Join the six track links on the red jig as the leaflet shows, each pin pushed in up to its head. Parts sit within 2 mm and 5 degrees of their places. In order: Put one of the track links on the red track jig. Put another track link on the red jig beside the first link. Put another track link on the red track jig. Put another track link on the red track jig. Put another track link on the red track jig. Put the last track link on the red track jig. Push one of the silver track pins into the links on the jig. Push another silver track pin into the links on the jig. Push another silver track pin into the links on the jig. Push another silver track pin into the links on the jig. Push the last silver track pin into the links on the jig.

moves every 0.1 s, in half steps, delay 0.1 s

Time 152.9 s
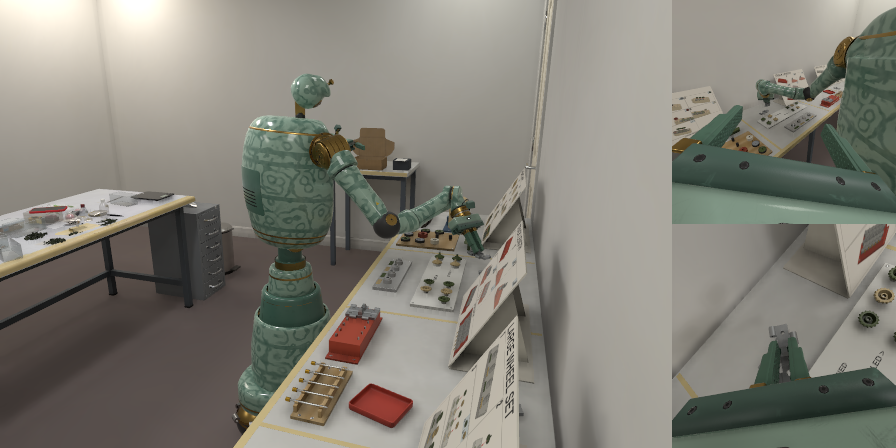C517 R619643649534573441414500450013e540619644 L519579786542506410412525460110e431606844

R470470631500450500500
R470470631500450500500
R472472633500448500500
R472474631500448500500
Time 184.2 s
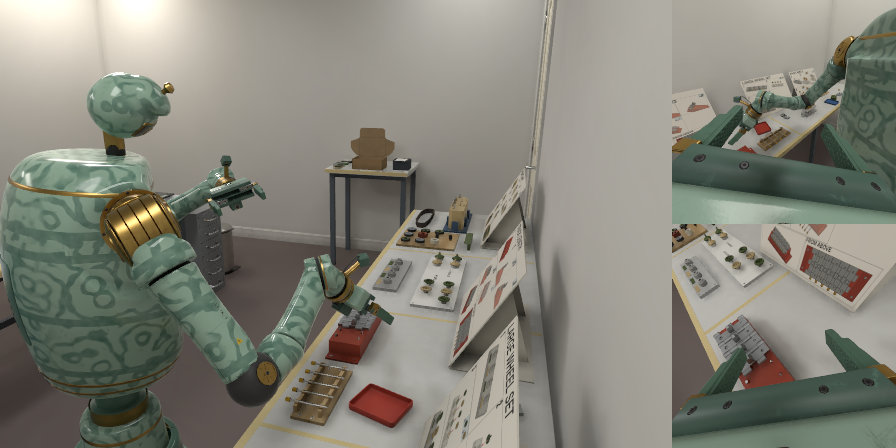C517 R520640524560566544559500419110e459625437 L438579562542506410412525461110e350606620

R524502413499572496500e454534541
R520502414499570496500e454532552
R516506413498570498500
R512506413496572497500
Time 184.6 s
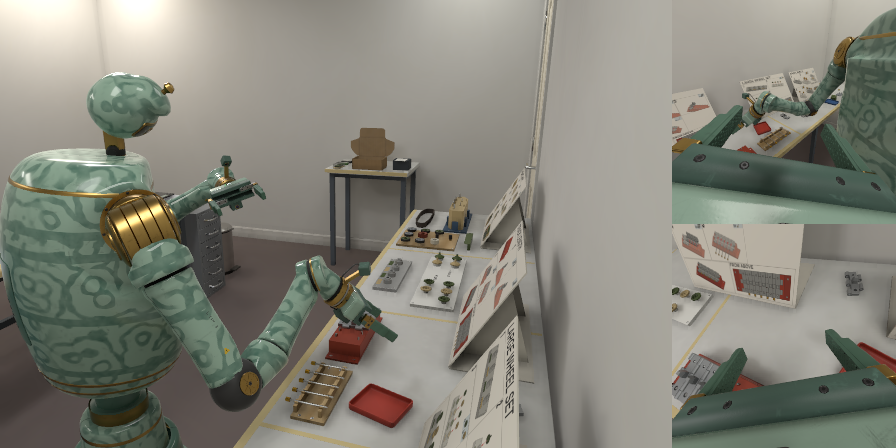C517 R526639507576564510514500401110e450632443 L438579562542506410412525461110e350606620

R508508414496572499500
R502508413498570500500
R498508412498570502500
R492508410499570504500
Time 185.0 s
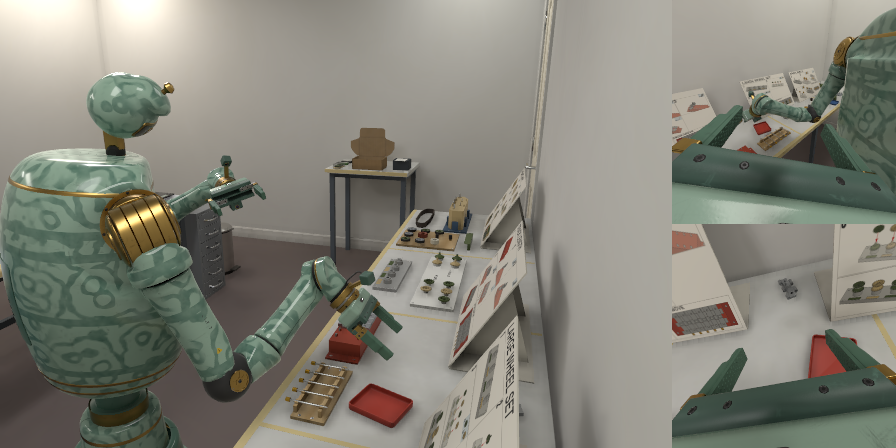C517 R528640489573563472465499407110e444635455 L438579562542506410412525461110e350606620

R488510412501572504500
R482512412501570504500
R478512412501570504500
R472514412503568505500
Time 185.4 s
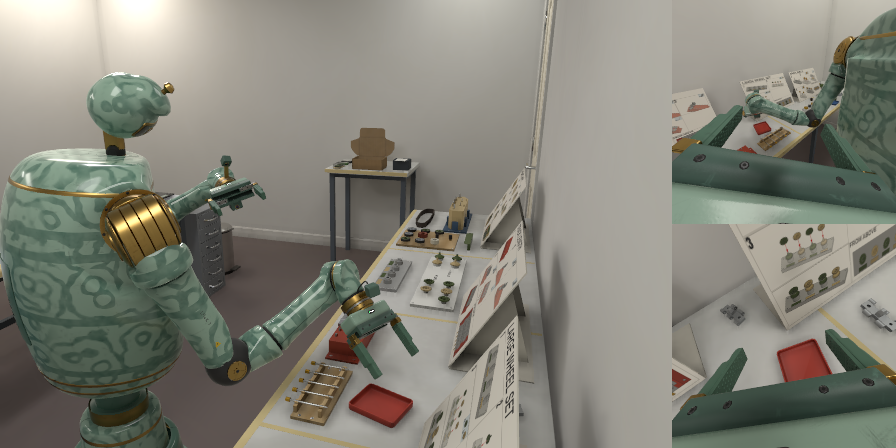C517 R527642471549564441424499435110e443633466 L438579562542506410412525461110e350606620

R466514411507568504500
R458518409509570504500
R452520408510570502500
R444522408512568501500
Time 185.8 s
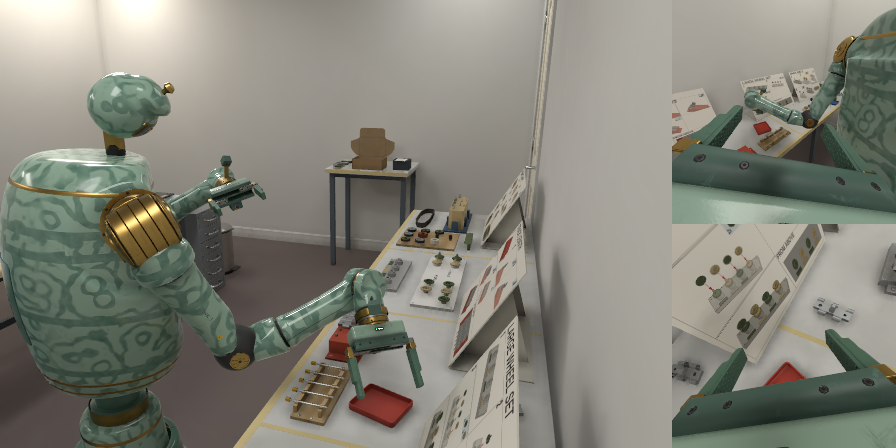C517 R521644452515568428402499479110e446630474 L438579562542506410412525461110e350606620

R435526409515566499500
R430532416515562499500
R434538427513552497500
R446538444511538496500
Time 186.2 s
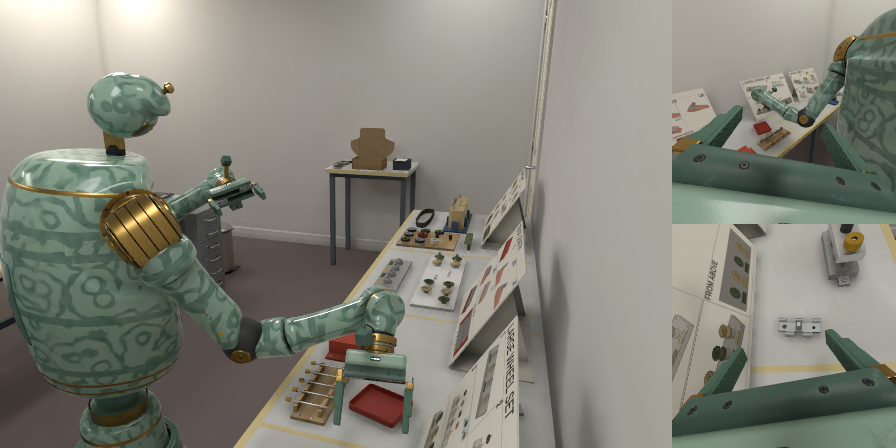C517 R509649433483575436403500525110e449628476 L438579562542506410412525461110e350606620

R463532464507524497500
R479520481504514499500
R491508494
hold
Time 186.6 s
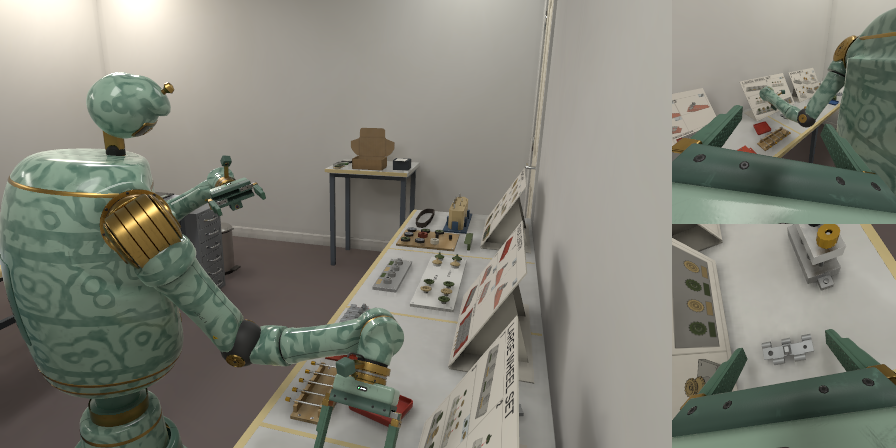C517 R501656424472579445410500544110e449629474 L438579562542506410412525461110e350606620

hold
hold
hold
R498506498498500500491
R499514496
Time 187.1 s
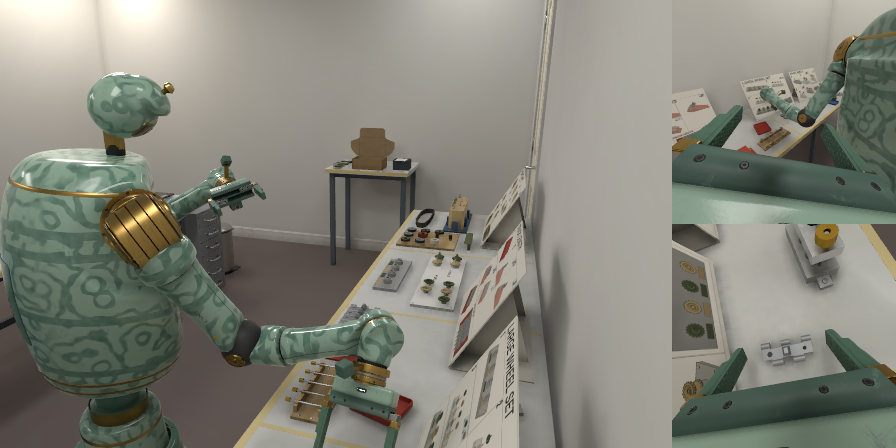C517 R501656424472579445411500545107e449629474 L438579562542506410412525461110e350606620

R499522496498500500500
R499528496498500500500
R498528498e489510483
R498524498
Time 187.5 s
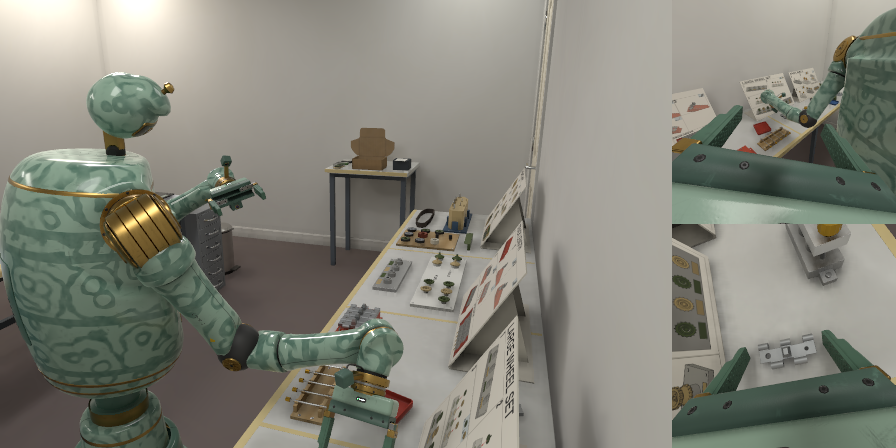C517 R501661423472578444411501545101e447630473 L438579562542506410412525461110e350606620

R500516500
R500510500
hold
hold
